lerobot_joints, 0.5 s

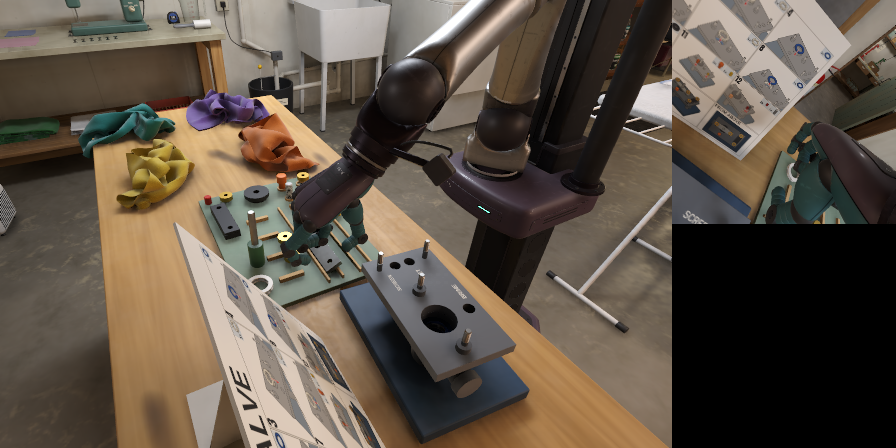R joints -38 27 -17 84 -15 39 33, 607 212 126, -1 -7 -100, 100 0 -1, 30, tips 16 16 107, 16 78 108, 6 44 74, -10 42 64, -21 39 59. Torso joints 544. Base. Camera 793 585 492, -38 -71 -59, -89 46 1
{"j1.pos": -37.8, "j2.pos": 26.7, "j3.pos": -17.0, "j4.pos": 83.6, "j5.pos": -15.2, "j6.pos": 39.4, "j7.pos": 32.6, "grip.pos": 31, "thumb_x.pos": 16.1, "thumb_y.pos": 16.1, "thumb_z.pos": 107.1, "index_x.pos": 16.0, "index_y.pos": 78.2, "index_z.pos": 108.2, "middle_x.pos": 6.3, "middle_y.pos": 43.6, "middle_z.pos": 74.0, "ring_x.pos": -10.1, "ring_y.pos": 41.9, "ring_z.pos": 64.2, "little_x.pos": -21.4, "little_y.pos": 38.7, "little_z.pos": 58.8, "t1.pos": 543.5, "forward.pos": 0.0, "left.pos": 0.0, "turn_left.pos": 0.0}

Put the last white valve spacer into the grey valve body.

{"j1.pos": -31.7, "j2.pos": 37.0, "j3.pos": -23.1, "j4.pos": 75.4, "j5.pos": -15.1, "j6.pos": 41.7, "j7.pos": 38.4, "grip.pos": 31, "thumb_x.pos": 16.2, "thumb_y.pos": 16.1, "thumb_z.pos": 107.1, "index_x.pos": 15.8, "index_y.pos": 77.9, "index_z.pos": 107.4, "middle_x.pos": 6.4, "middle_y.pos": 43.6, "middle_z.pos": 74.1, "ring_x.pos": -10.1, "ring_y.pos": 40.2, "ring_z.pos": 65.9, "little_x.pos": -21.0, "little_y.pos": 38.8, "little_z.pos": 58.9, "t1.pos": 543.5, "forward.pos": 0.0, "left.pos": -0.2, "turn_left.pos": 0.0}
